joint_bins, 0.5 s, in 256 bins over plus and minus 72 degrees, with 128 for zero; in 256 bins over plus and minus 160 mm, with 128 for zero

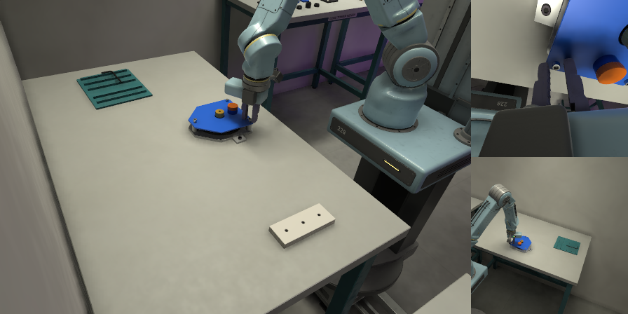R joints 37 33 23 124 -36 33 -30, 448 -134 49, -1 -1 -100, 50 -86 0, 17. Torso joints 530. Base. Camera 924 502 543, -44 -65 -62, -85 52 6

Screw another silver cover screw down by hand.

149 134 152 129 100 136 37 61 128 128 128 128
